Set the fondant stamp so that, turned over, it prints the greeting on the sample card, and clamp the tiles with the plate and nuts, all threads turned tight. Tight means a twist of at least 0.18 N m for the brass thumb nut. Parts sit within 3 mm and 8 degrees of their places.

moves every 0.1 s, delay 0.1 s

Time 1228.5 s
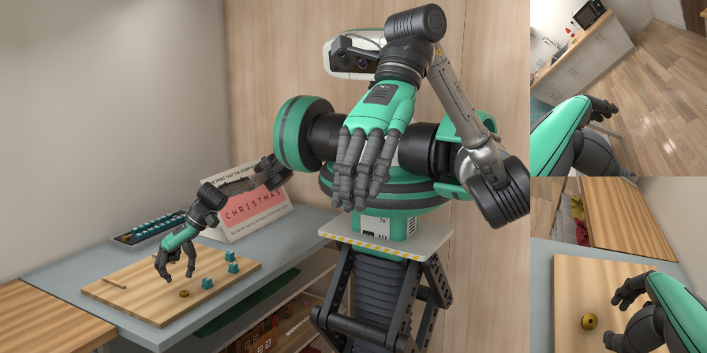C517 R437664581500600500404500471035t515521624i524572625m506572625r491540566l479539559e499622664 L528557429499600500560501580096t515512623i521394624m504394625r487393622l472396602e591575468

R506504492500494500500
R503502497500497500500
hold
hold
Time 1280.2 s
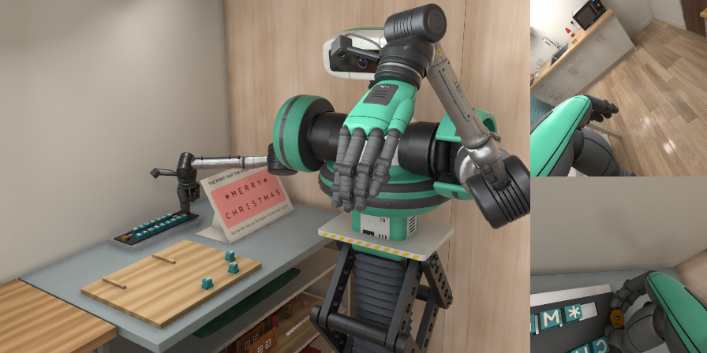C517 R420671719500600500485500599026t515527624i524568625m506568625r490540566l479539559e507613672 L528557429499600500560501580096t515512623i521394624m504394625r487393622l472396602e591575468

Re500486506
Rt500497501i500501500
Rt500498501
hold
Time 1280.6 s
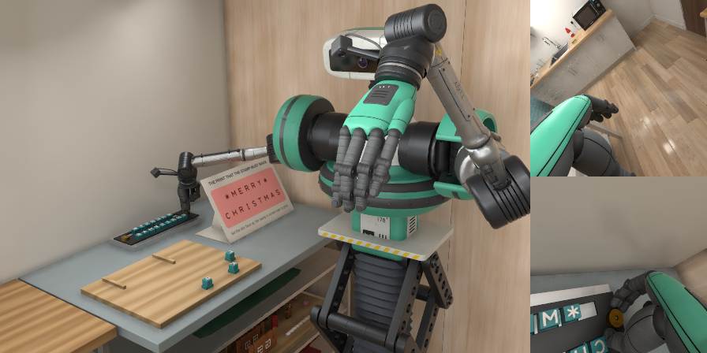C517 R421671719500600500485500599030t515524624i524569625m506569625r490540566l479539560e507606674 L528557429499600500560501580096t515512623i521394624m504394625r487393622l472396602e591575468

R500500500t501499500
R500500500500499500500
R499500500500486500500i500499500e511507499
R499499500500472500500e521516496
R500499500500463500500e525524492
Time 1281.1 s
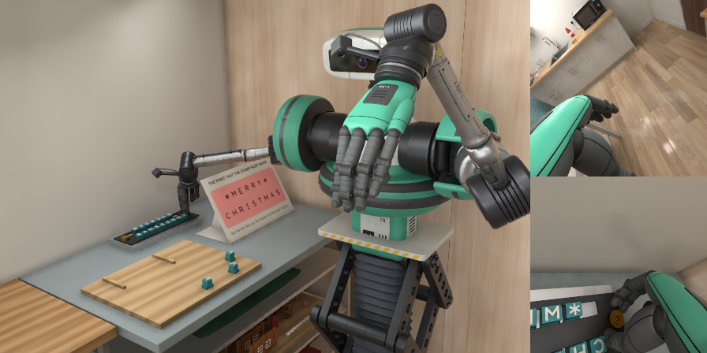C517 R420671719500600500473500596030t515524624i524569625m506569625r490540566l479539560e508607674 L528557429500600500560501580096t515512623i521394624m504394625r487393622l472396602e591575468

R500499499500461501500t500501500e522524490
R500500499500461501500e515522489
R500500499500461501500e508518490
R500501499500462500500e501513492
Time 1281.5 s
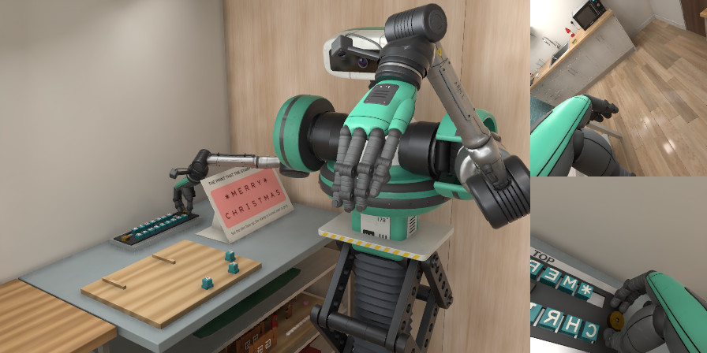C517 R420670719500600500428500569029t515524624i524569625m506569625r490540566l479539560e516616671 L528557429499600500560501580096t515512623i521394624m504394625r487393622l472396602e591575468

R501501500500462500500e495507496
R500500500500461501500
R501499500500461501500
R501499500500461500500
